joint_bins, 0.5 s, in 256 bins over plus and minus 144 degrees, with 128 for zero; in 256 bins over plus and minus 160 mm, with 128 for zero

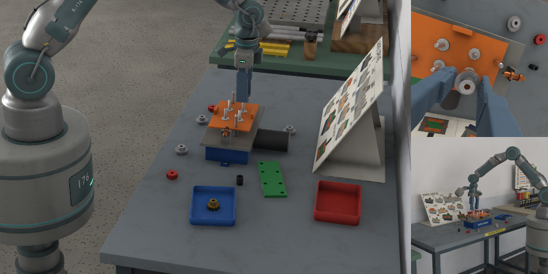R joints -31 34 93 5 50 26, 530 323 149, -1 8 -100, -4 100 8, 37. Torso joints 208. Base. Camera 867 -1450 941, -22 86 -46, 97 25 2

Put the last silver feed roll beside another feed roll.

128 127 130 128 128 128 79 128 128 128 128
